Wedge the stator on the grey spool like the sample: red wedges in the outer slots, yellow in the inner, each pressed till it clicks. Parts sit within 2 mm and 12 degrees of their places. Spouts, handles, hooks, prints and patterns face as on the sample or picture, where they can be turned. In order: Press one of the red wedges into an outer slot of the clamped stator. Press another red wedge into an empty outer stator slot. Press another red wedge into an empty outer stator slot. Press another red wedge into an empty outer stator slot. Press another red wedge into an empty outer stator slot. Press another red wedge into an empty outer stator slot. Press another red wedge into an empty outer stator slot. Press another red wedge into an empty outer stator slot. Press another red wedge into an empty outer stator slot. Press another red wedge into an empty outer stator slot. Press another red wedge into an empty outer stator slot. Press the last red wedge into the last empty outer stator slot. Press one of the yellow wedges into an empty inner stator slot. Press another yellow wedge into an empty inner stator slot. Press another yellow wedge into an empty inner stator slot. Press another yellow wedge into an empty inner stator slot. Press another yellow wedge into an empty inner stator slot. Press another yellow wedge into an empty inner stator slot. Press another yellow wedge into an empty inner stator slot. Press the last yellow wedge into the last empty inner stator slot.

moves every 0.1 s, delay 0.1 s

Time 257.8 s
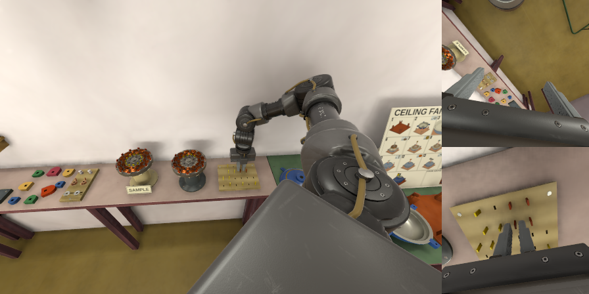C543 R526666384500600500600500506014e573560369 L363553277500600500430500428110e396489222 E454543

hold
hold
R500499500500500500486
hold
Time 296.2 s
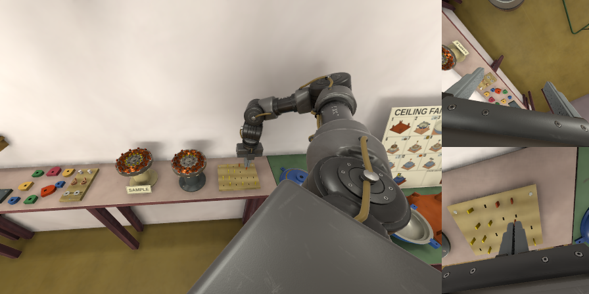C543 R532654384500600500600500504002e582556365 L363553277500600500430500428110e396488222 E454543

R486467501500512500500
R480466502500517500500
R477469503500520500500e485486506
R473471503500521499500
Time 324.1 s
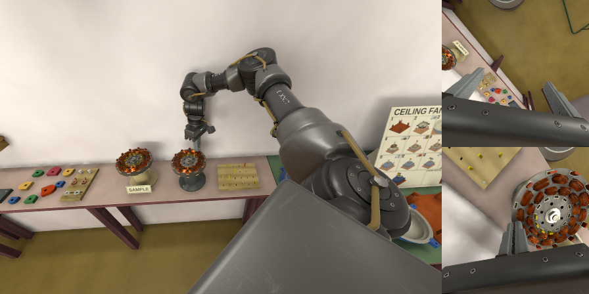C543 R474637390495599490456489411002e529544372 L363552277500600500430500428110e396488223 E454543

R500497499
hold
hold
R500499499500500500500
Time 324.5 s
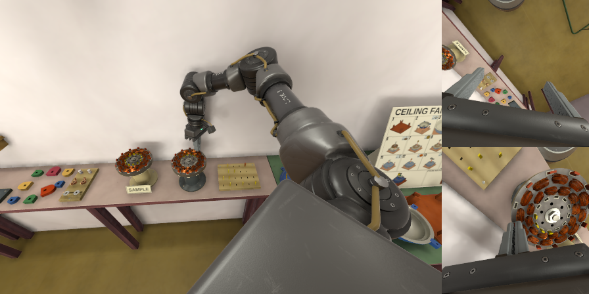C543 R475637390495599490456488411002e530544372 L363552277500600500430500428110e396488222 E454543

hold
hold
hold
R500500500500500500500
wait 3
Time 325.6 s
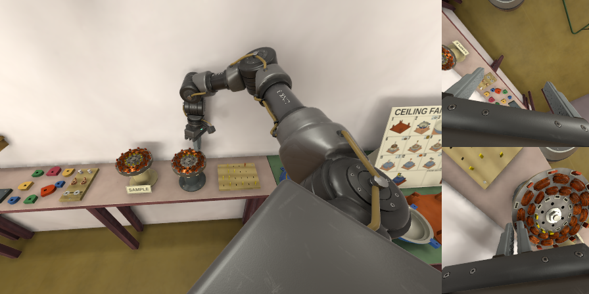C543 R475637390495599491456490411013e529544372 L363552277500600500430500428110e396488222 E454543

hold
R499496496
R500491496498500501500
R506484497498502501500
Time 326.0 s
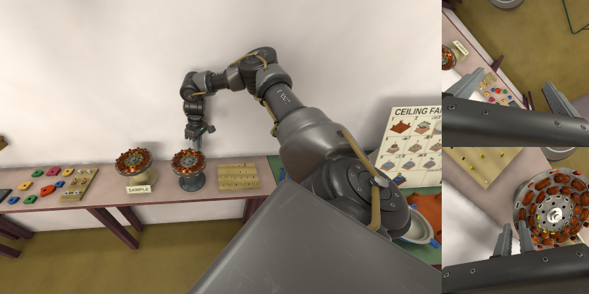C543 R475635390495599490456489411014e530543372 L363552277500600500430500428110e396488223 E454543

R516480500499505500500
R529483502500509498500
R539491503501515497500
R544501503501518497500
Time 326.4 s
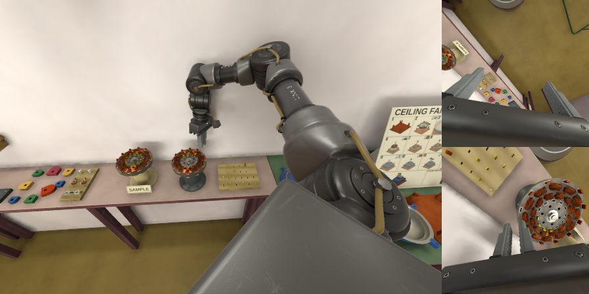C543 R485629390496599491445490417014e541540372 L363552277500600500430500428110e396488223 E454543

R545507503501520498500
R544512502501520497500
R543516502501520497500e536508497
R542519502501520497500
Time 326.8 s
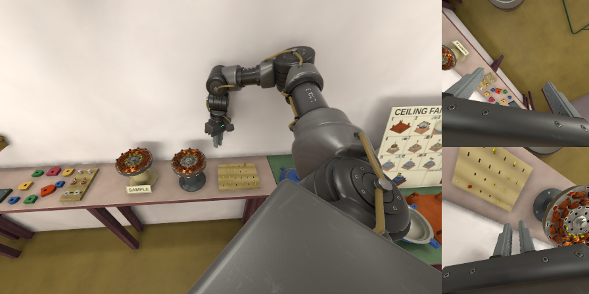C543 R502633391497600493424493435014e556543372 L363552277500600500430500428110e396488223 E454543

R541521503501521498500
R539524503502520498500
R538527503502520498500
R535529502502520498500
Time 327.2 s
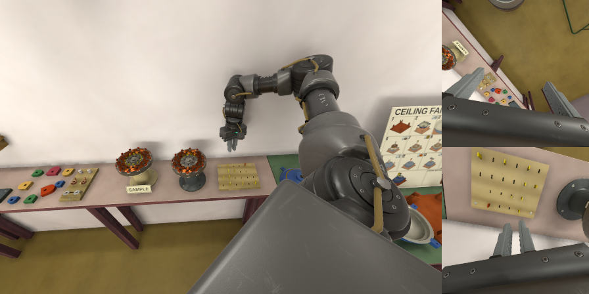C543 R518643392498600496409497459014e569549370 L363552277500600500430500428110e396488223 E454543

R533531502502520498500
R528533502502520499500
R524535501502519499500
R518533501502515499500
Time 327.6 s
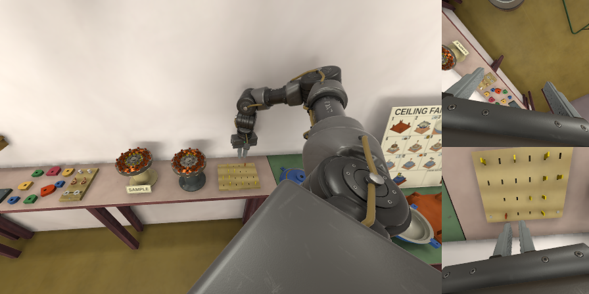C543 R530656393499600499401499485014e576555368 L363552277500600500430500428110e396488223 E454543

R511528501501509499500
R505520501
R501513499500501500500
R500506499
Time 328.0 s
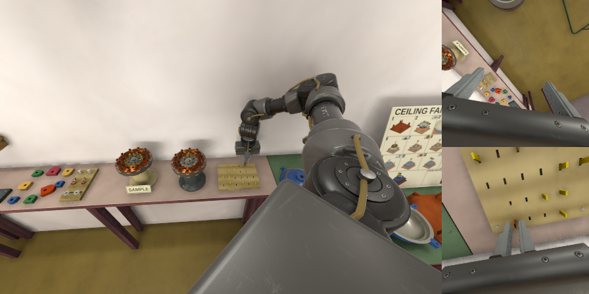C543 R533665393500600500400500494014e575559368 L363552277500600500430500428110e396488223 E454543

hold
hold
R500500500500500500486
hold
hold
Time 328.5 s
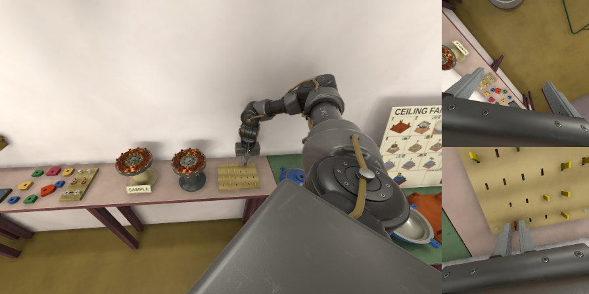C543 R533666393500600500400500494013e575560368 L363552277500600500430500428110e396488223 E454543

hold
hold
hold
R499499500
R499497500
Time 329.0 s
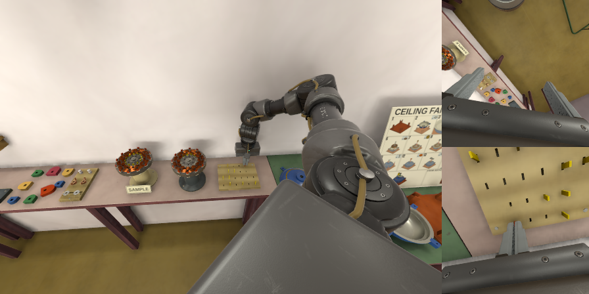C543 R533666393500600500400500494002e575560368 L363552277500600500430500428110e396488223 E454543

R500494500
R500492500
R499490499
R499488499
R499487499
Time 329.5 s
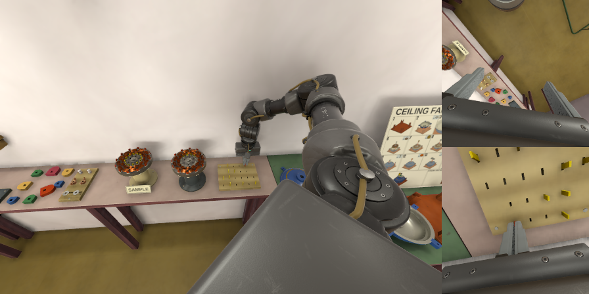C543 R533665392500600499400500494002e575559367 L363552277500600499430500428110e396488222 E454543

R499486500
hold
hold
R499486499
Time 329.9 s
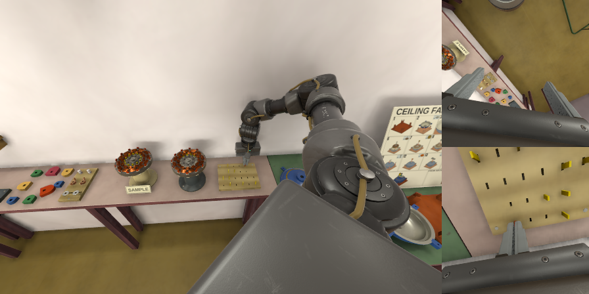C543 R533665392500600499400500493002e575559366 L363552277500600499430500428110e396488222 E454543

hold
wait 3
R498486498
hold
hold
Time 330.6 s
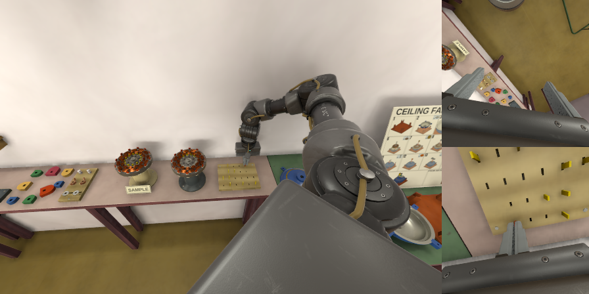C543 R533665392500600499400500494002e575559366 L363552277500600499430499428110e396488221 E454543

hold
hold
hold
hold
hold
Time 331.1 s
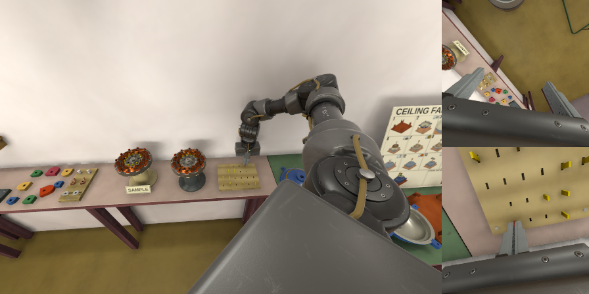C543 R533665392500600499400500494002e575559366 L363552277500600499430499428110e396488221 E454543

hold
hold
hold
hold
R499486498
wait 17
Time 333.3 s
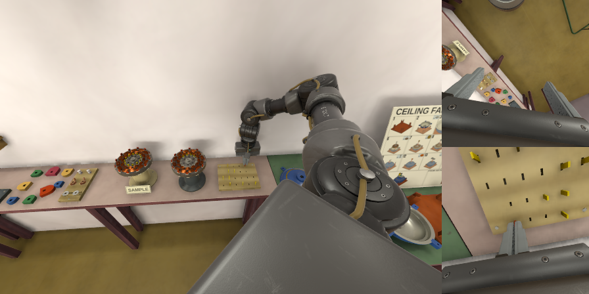C543 R533665392500600499400500494002e575559366 L363552277500600499430499428110e396488221 E454543

hold
hold
hold
hold
hold
hold
R499487498
hold
hold
hold
hold
hold
hold
R499487498
hold
hold
hold
hold
hold
hold
hold
R499487498
hold
hold
hold
hold
hold
hold
hold
R499487498
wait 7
R499487498
hold
hold
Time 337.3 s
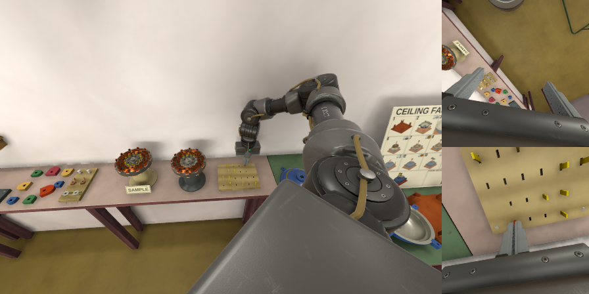C543 R533664392500600499400500494002e575559366 L363552277500600499430499428110e396488221 E454543

hold
hold
hold
hold
hold
hold
R499487498
hold
hold
hold
hold
hold
hold
hold
hold
R499487498
hold
hold
R499487497
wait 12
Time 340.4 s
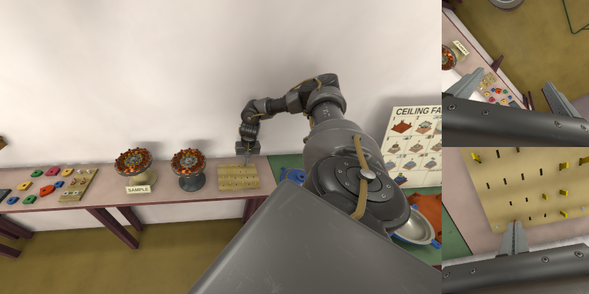C543 R533664392500600499400500494002e576559366 L363552277500600499430499428110e396488221 E454543

hold
hold
hold
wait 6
R502499497
